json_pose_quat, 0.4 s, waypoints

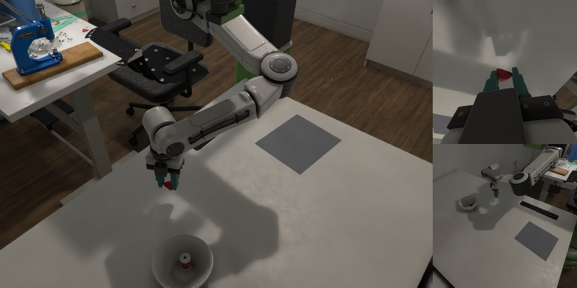R 680 208 869, 0 0 -100, 47 -89 0, 33. Camera 1110 759 1690, -55 -47 -70, -65 76 0
{"arm": {"position": [0.680, 0.208, 0.869], "rotation": [0.000, -0.971, -0.240, -0.002], "gripper": 0.033}}

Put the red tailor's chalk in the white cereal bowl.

{"arm": {"position": [0.768, 0.322, 0.915], "rotation": [-0.001, -0.971, -0.240, 0.001], "gripper": 0.000}}
